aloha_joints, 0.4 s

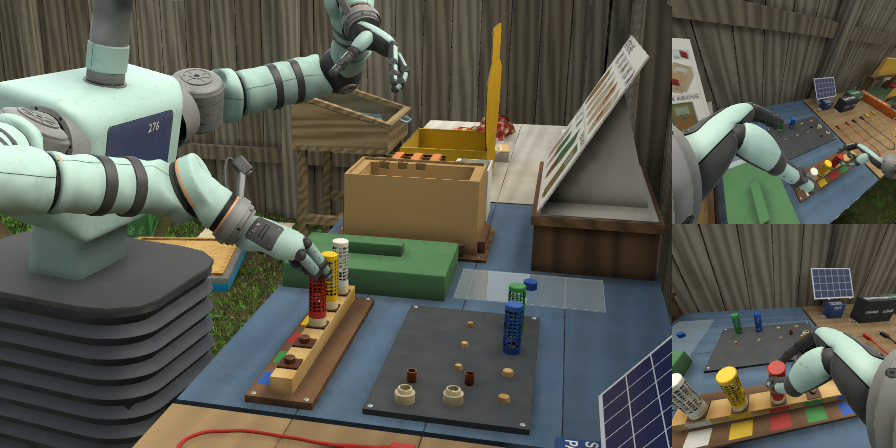R joints 78 88 -72 136 50 -57 148, 507 -177 961, 28 63 -72, 92 -40 0, 13, tips 12 21 104, 12 57 105, 5 37 60. L joints 86 71 -31 116 116 -80 113, 481 87 1185, -9 -78 -62, -99 2 13, 81, tips 13 10 103, 18 -89 104, 3 -89 105. Torso joints 185. Base. Camera 926 -1178 1351, -35 89 -29, 93 36 0
[1.505, 1.240, -0.542, 2.026, 2.032, -1.404, 1.981, 1.00, 0.013, 0.010, 0.103, 0.018, -0.089, 0.104, 0.003, -0.089, 0.105, 1.365, 1.532, -1.250, 2.379, 0.875, -1.001, 2.584, 0.16, 0.012, 0.021, 0.104, 0.012, 0.057, 0.105, 0.005, 0.037, 0.060, 0.185, 0.000, 0.000, 0.000]

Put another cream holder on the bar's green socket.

[1.505, 1.239, -0.542, 2.026, 2.032, -1.404, 1.980, 1.00, 0.013, 0.010, 0.103, 0.018, -0.089, 0.104, 0.003, -0.089, 0.105, 1.371, 1.536, -1.248, 2.379, 0.886, -1.001, 2.579, 0.23, 0.013, 0.017, 0.104, 0.013, 0.061, 0.105, 0.005, 0.037, 0.062, 0.185, 0.000, 0.000, 0.000]
